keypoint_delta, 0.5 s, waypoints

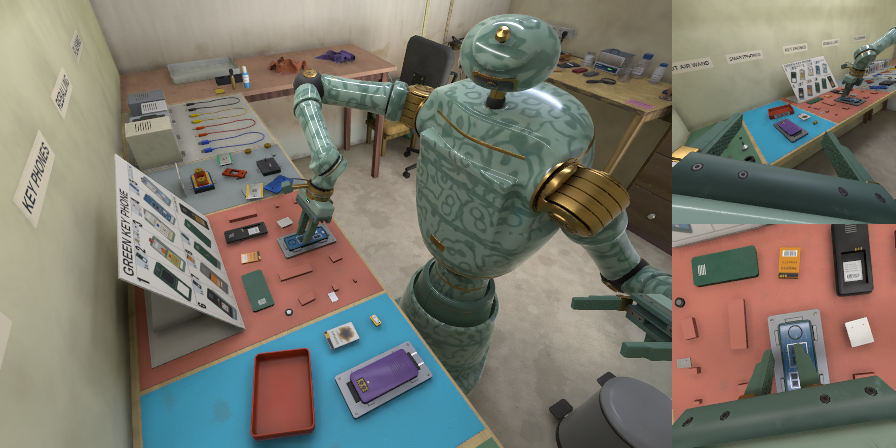R -86 628 662, -32 93 -20, -51 1 86, 28. L 414 466 290, -100 7 6, 8 40 91, 110. Base. Camera 675, 0 66 75, 100 0 0

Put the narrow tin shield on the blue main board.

R513499453550497481514496443 L500500500 B500500500
